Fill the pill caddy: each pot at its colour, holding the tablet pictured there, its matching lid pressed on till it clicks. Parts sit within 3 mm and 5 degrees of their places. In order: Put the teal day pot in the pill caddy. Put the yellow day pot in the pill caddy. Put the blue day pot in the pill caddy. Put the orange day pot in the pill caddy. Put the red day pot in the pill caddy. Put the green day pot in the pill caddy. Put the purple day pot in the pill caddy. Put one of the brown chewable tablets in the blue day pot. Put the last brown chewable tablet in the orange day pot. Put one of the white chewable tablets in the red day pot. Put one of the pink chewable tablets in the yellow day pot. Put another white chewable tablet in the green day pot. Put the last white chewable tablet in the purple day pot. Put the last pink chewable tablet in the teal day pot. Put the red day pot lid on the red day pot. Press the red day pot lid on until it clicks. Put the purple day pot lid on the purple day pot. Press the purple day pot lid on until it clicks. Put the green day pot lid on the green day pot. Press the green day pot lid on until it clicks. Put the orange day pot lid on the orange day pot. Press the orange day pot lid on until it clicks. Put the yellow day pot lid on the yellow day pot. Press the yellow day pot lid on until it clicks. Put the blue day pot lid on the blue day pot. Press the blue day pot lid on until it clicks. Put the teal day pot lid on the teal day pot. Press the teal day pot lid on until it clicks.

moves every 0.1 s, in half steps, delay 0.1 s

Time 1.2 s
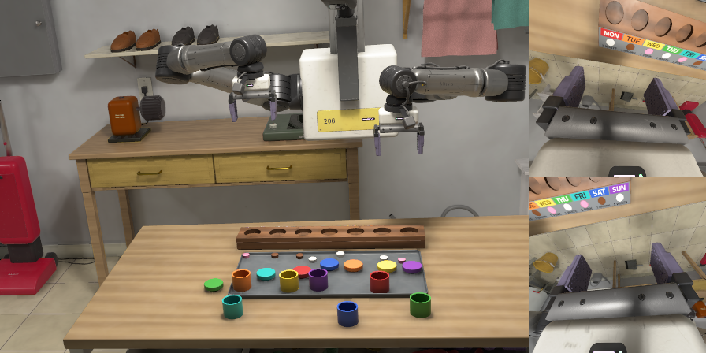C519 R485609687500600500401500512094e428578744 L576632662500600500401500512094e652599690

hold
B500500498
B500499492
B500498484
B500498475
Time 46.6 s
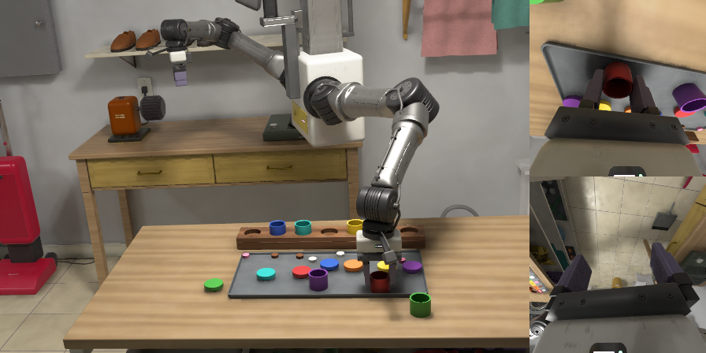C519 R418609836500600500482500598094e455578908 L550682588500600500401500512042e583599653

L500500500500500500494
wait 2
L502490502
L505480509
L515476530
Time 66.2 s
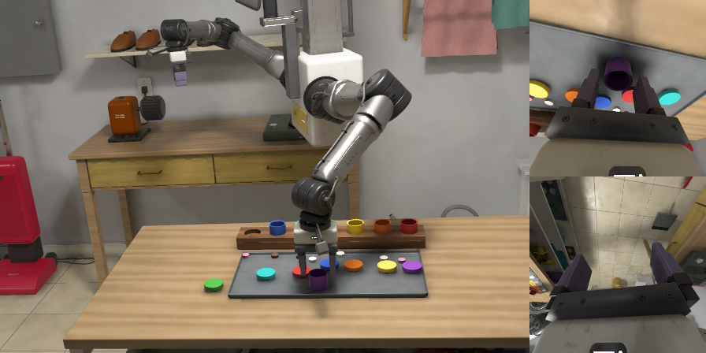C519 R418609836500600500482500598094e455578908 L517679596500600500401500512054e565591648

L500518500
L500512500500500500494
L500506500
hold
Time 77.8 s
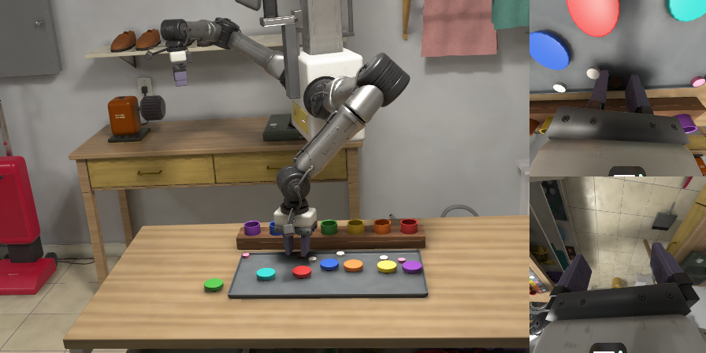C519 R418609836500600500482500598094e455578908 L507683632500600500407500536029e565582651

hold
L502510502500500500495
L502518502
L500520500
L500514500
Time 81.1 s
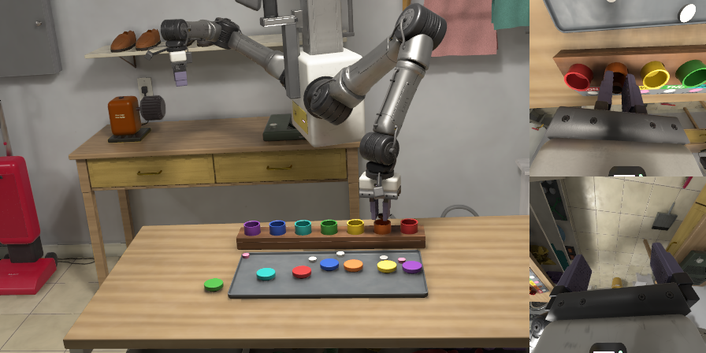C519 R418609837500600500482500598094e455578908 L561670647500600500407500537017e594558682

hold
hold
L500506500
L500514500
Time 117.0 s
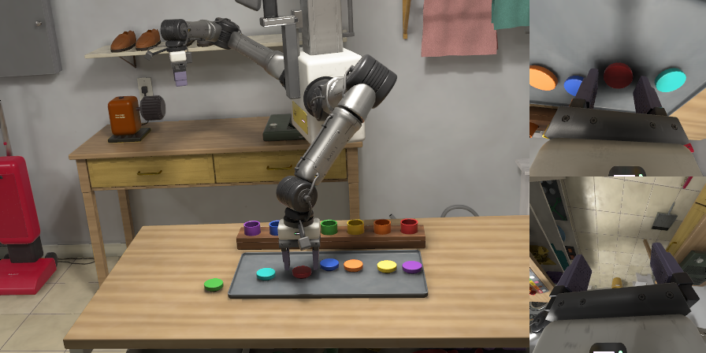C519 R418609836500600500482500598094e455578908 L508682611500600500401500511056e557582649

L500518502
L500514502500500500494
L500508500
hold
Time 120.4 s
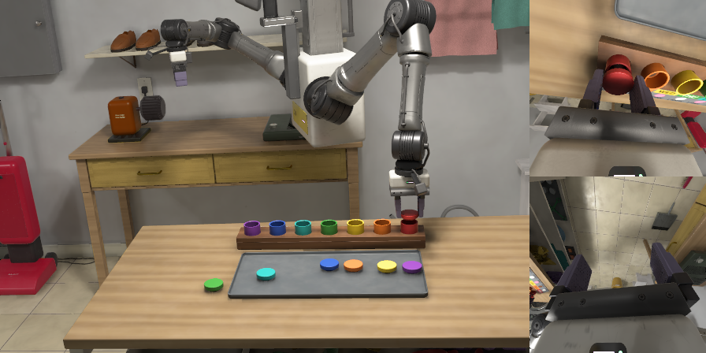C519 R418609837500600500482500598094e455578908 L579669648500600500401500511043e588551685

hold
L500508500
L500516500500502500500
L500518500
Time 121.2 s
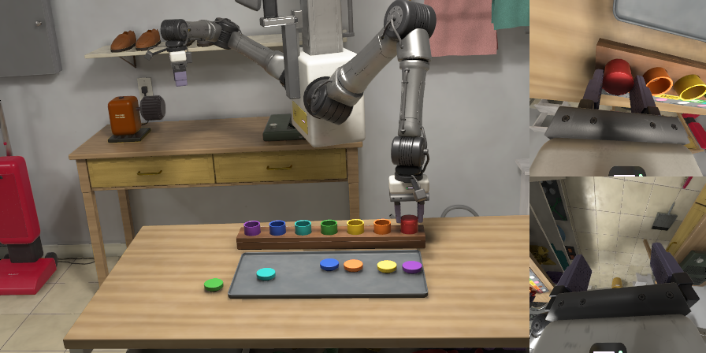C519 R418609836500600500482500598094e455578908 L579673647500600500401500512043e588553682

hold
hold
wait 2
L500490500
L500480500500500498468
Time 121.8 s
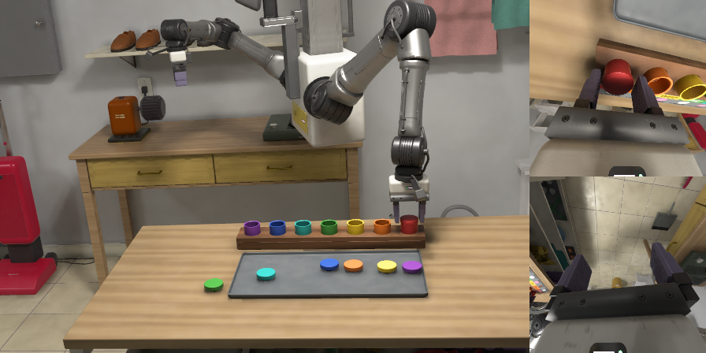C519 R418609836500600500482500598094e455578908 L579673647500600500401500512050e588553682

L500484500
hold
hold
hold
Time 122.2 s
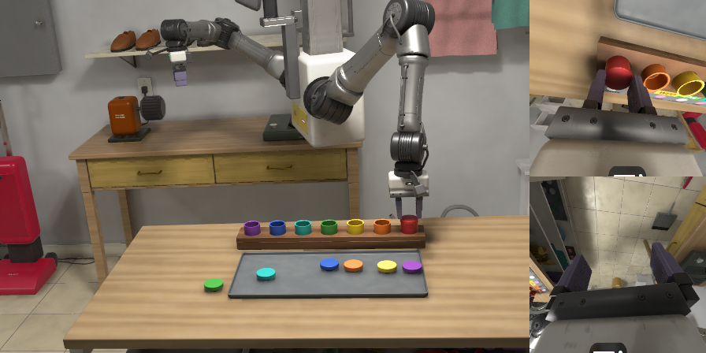C519 R418609836500600500482500598094e455578908 L579670647501600500401501512032e587551684

hold
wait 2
L500502500
L500510500
L500518500
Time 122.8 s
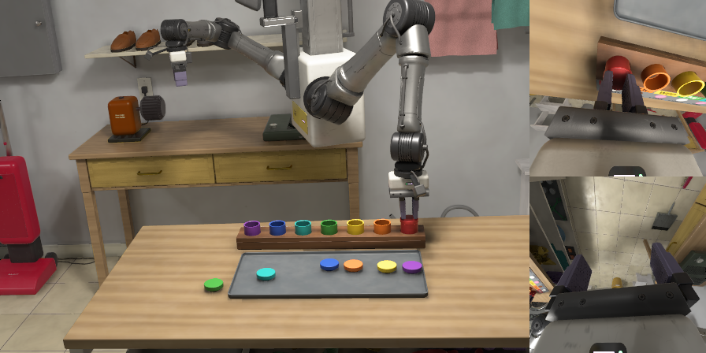C519 R418609836500600500482500598094e455578908 L579670647501600500401501512018e587551683

L500524502
L500528502
L500530504
hold
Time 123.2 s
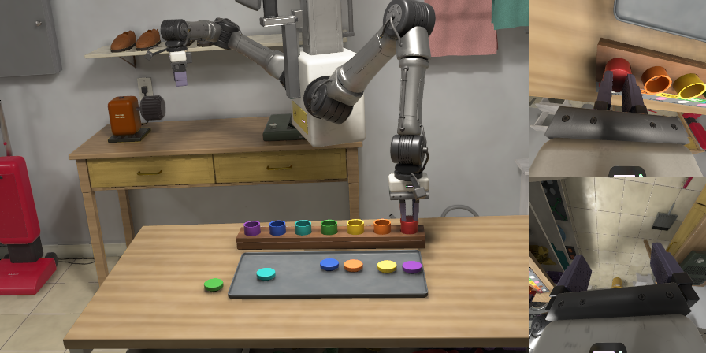C519 R418609836500600500482500598094e455578908 L579672647501600500401501512018e587552682

hold
hold
L498508502
L496490498500498500500
L494486479500490500500
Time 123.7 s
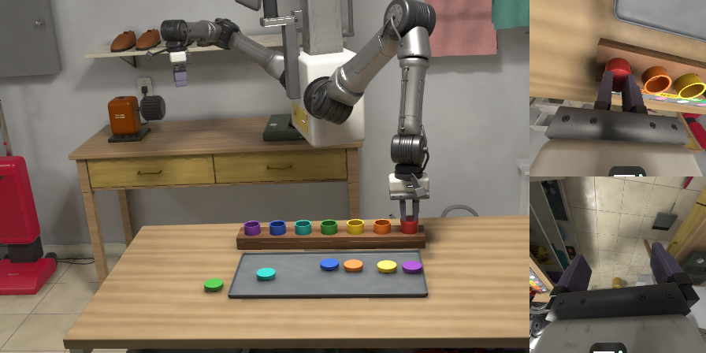C519 R418610836500600500482500598094e455578908 L579672647500600500401500512018e588552683

L495488457500482500538
L493500443500472500500
L489510436500466500500
L488516430500462500500e475528453
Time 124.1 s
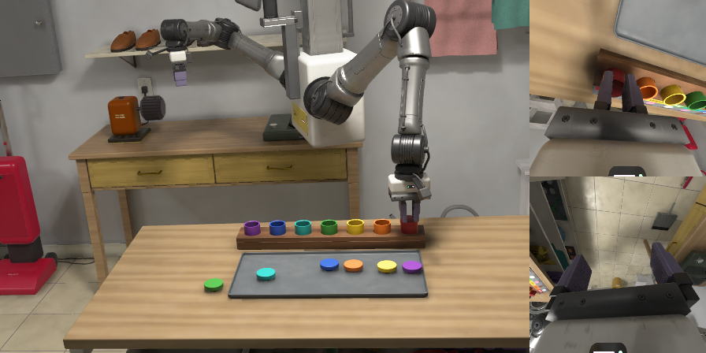C519 R418609836500600500482500598094e455578908 L578670640500600500400500499018e587554680

L489520424498462500500e474532451
L489522422498462500500e477536451
L490522426500462500500e487542456
L490522430500462500500e500548464
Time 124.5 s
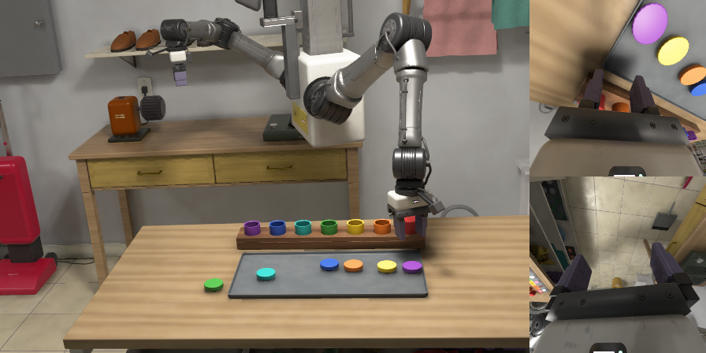C519 R418609836500600500482500598094e455578908 L575674624500600500404500471047e582561670

L491522437498462500500e505550470
L492522451498462500500e497540473
L494522465500464500500e495532477
L496518479500470500500e500524486
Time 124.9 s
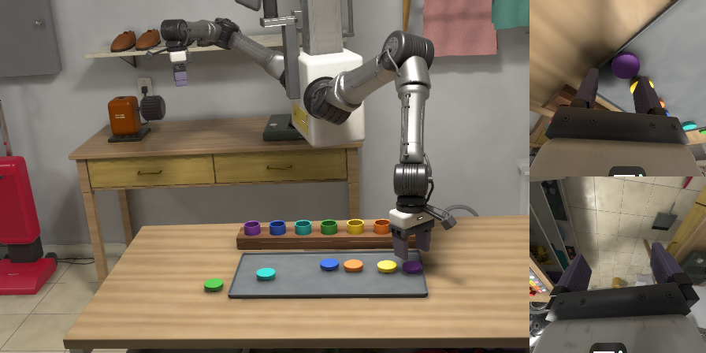C519 R418609836500600500482500598094e455578908 L573679610500600500417500445056e582571663

L499514490498478500500e501514492
L500508496498488500500
hold
L500500500
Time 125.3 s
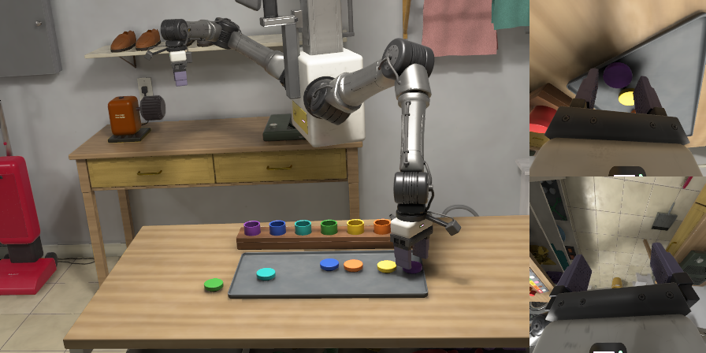C519 R418609837500600500482500598094e455578908 L573682607500600500427500431056e582574661

hold
L502502500500500500494
L500508502
L500514502
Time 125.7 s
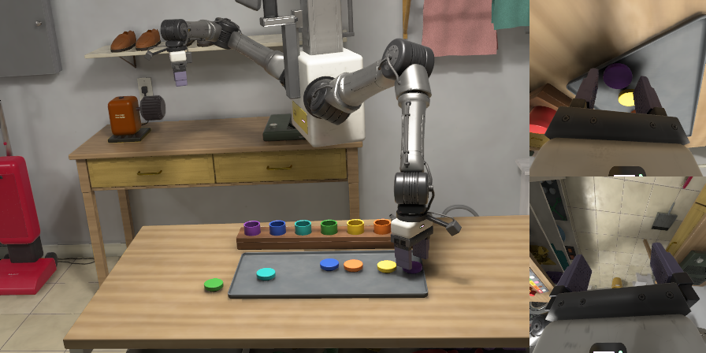C519 R418609836500600500482500598094e455578908 L573682607500600500428500431056e582574661

L500516502
L500512500500502500494
L500508500
hold
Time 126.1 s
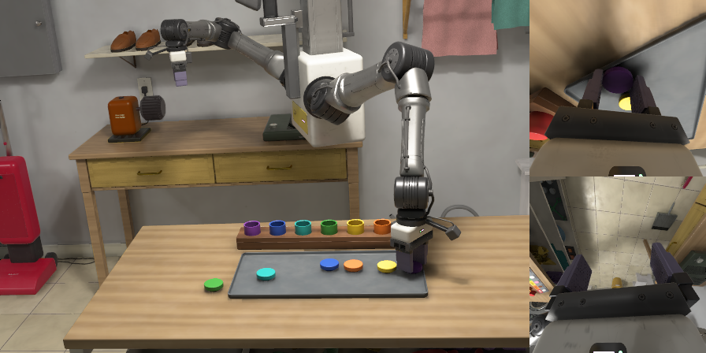C519 R418609837500600500482500598094e455578908 L573685608500600500427500432044e582576660

L500500500
L500500500500500500494
hold
hold
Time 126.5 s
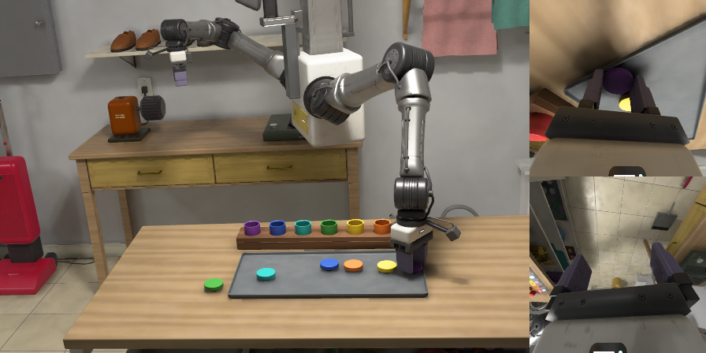C519 R418609836500600500482500598094e455578908 L573685608500600500427500432043e582576660

hold
L498490502500500500494
L491480505
L474474515
L451474526500502500500
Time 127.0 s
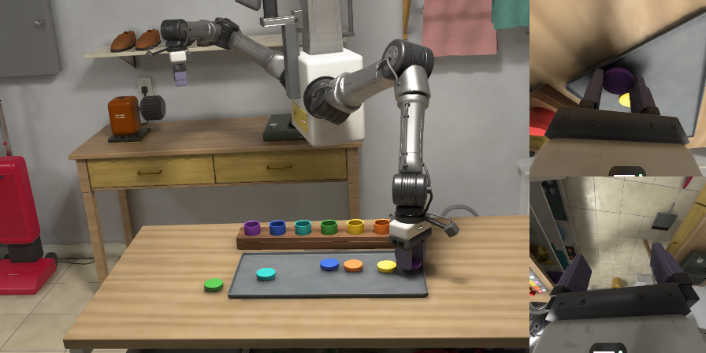C519 R418609836500600500482500598094e455578908 L571683608500600500427500432043e582575660

L431476540
L416478549502504500500
L407480552502504500500
L405482553500504500500
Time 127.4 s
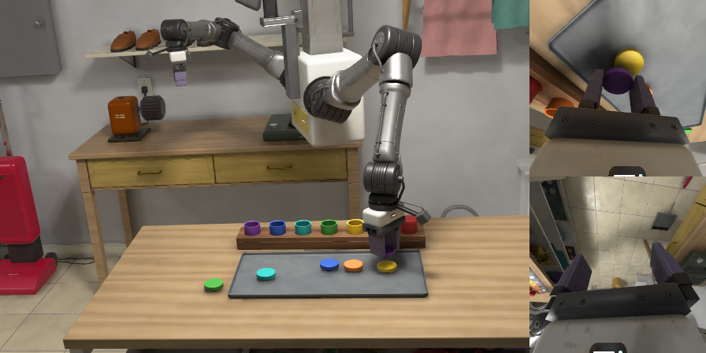C519 R418609836500600500482500598094e455578908 L556677617500600500425500433043e575566662

L405482553500506500500
L407482554e437466507
L407482554502504502500e433468508
L405482555502504502500e433470508
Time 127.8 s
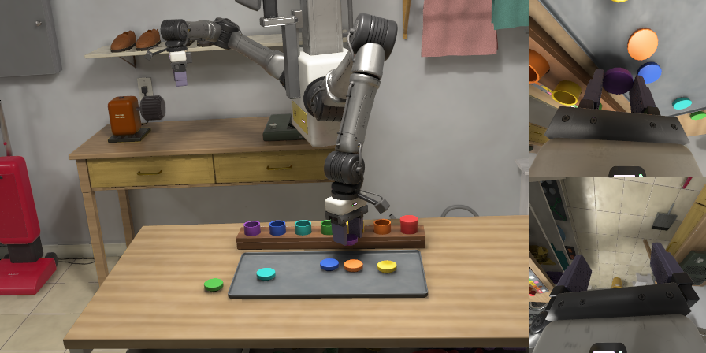C519 R418609836500600500482500598094e455578908 L536673629501600500423501436043e562558663

L405482553500506502500
L407482554500506500500
L407482554500504500500e446484512
L405482553500504500500e463492508
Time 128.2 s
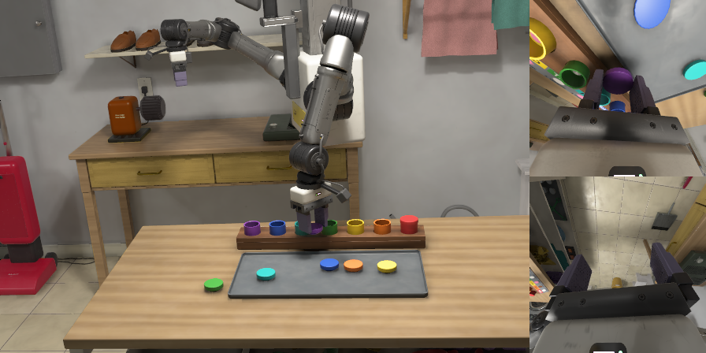C519 R418609836500600500482500598094e455578908 L515670641501600500421501439043e546552666

L407482554502504500500e476500499
L407482554502504502500e483508492
L407486554500504502500e488520481
L409492552500504500500e478526477
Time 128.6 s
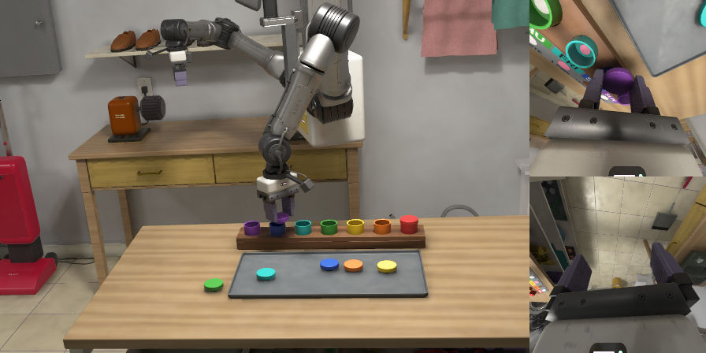C519 R418609836500600500482500598094e455578908 L495666653500600500419500441043e539551666

L420500545500504500500e473532475
L436510535502504502500e468530478
L461518522502504502500e469522486
L483520510e477514493
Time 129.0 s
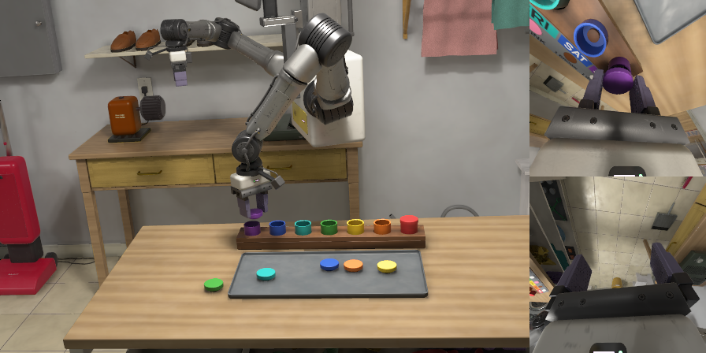C519 R418609836500600500482500598094e455578908 L479666662500600501417501444043e533557661

L496514504500502500500e488508497
hold
L500500498
hold
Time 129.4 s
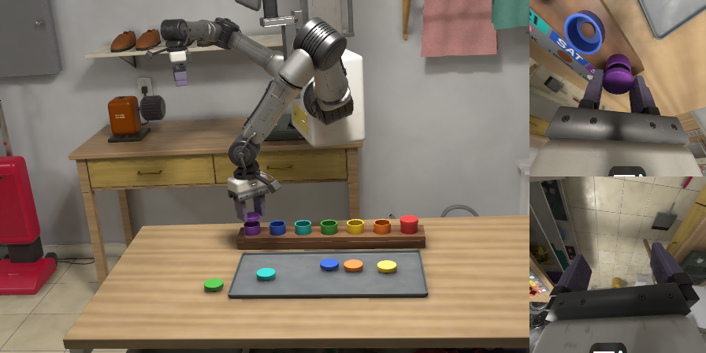C519 R418609836500600500482500598094e455578908 L478669663500600500416501445043e529559661

hold
hold
L500508500
L500516500
L500518500
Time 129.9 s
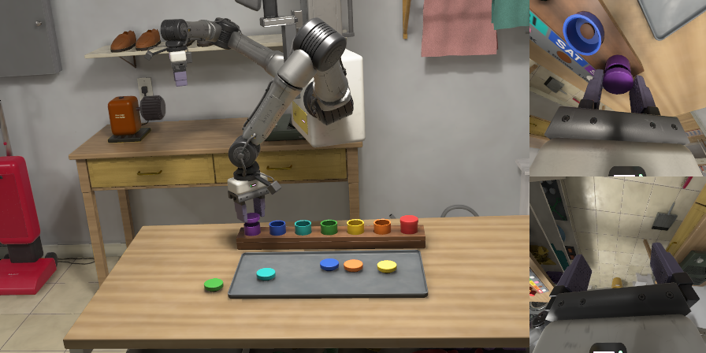C519 R418609836500600500482500598094e455578908 L478670663501600500416501445043e529559660

L500514502500500502510
L500508500500500500507
hold
hold
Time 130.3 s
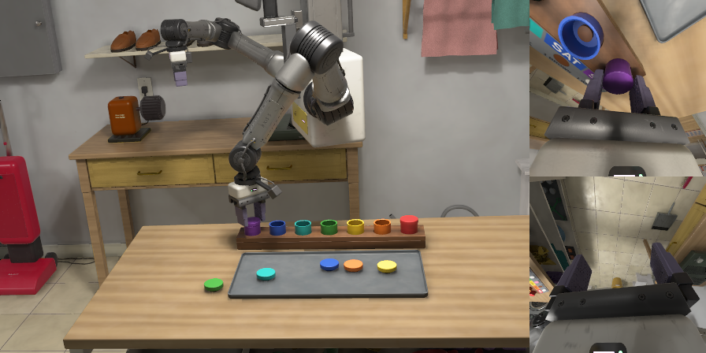C519 R418609837500600500482500598094e455578908 L478672663500600500416501445043e527561660

hold
hold
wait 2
L500490500
L500484500498500502468
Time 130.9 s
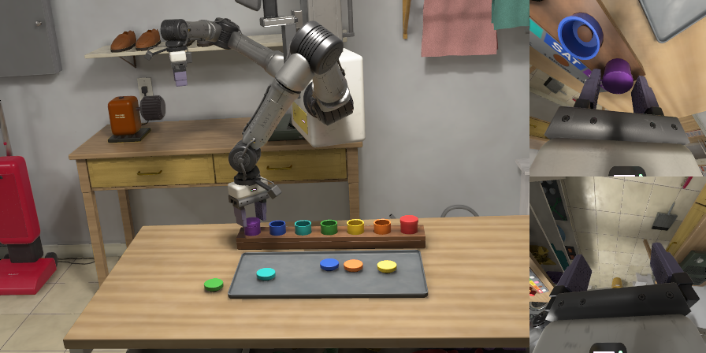C519 R418609836500600500482500598094e455578908 L478672663500600500416501445050e527561660

L500488500
hold
hold
hold
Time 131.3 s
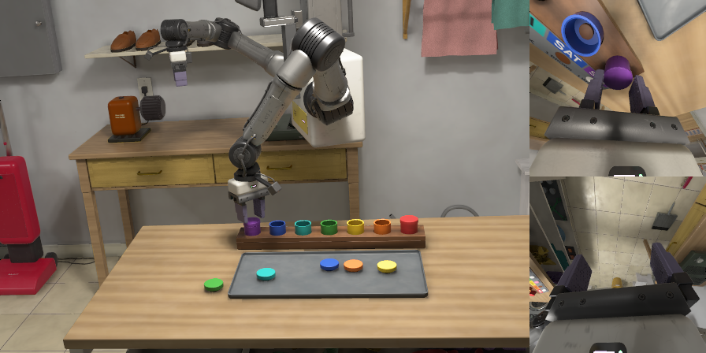C519 R418609836500600500482500598094e455578908 L478670663500600500416499445037e528559661

hold
hold
hold
L500502500
L500510500
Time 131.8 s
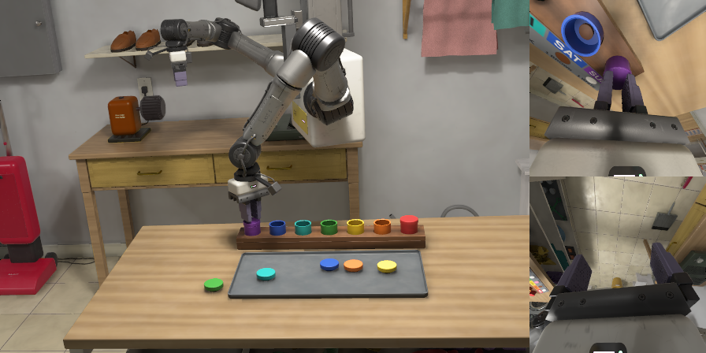C519 R418609836500600500482500598094e455578908 L478670663500600500416499445018e528559661

L502518502
L502524502
L502528502
L502530502
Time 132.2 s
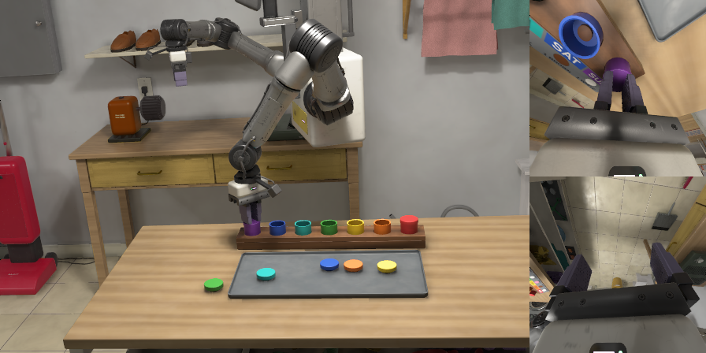C519 R418609836500600500482500598094e455578908 L478672663500600499416500445018e527560660

hold
hold
hold
L502508500
L499488492
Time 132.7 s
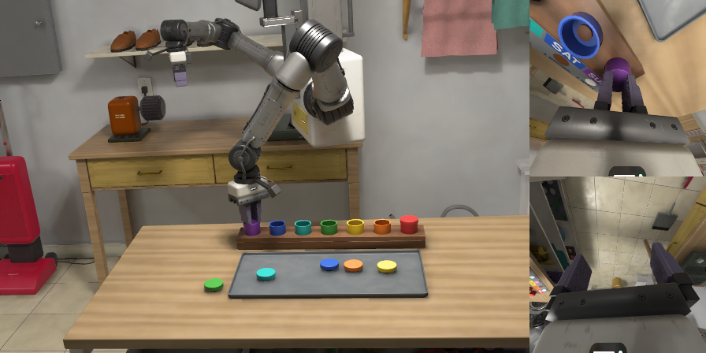C519 R418609836500600500482500598094e455578908 L478672663500600500416500445018e527560660

L489484473500498500500
L480486447500496500538
L471500424500494500500
L464512413500492500500
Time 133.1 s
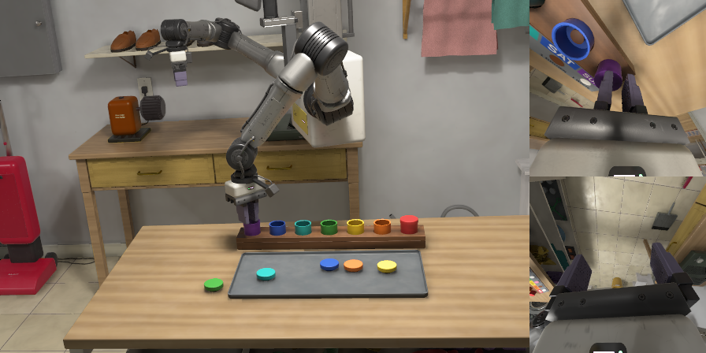C519 R418609836500600500482500598094e455578908 L476670657500600500417500444018e530562658

L460518407500492500500e485552472
L459520403500492502500e479556473
L459520401498492502500e475558475
L461520401498492500500e468558480
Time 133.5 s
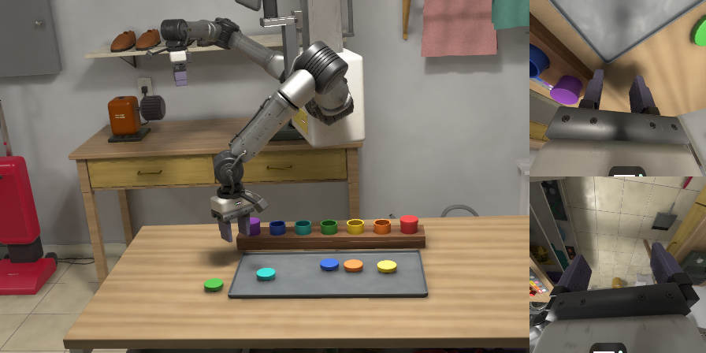C519 R418609836500600500482500598094e455578908 L467673637500600501421500439047e528574652

L459522403500494500500e459560485
L461522405500494502500
L465524417498492502500
L473528436498492500500
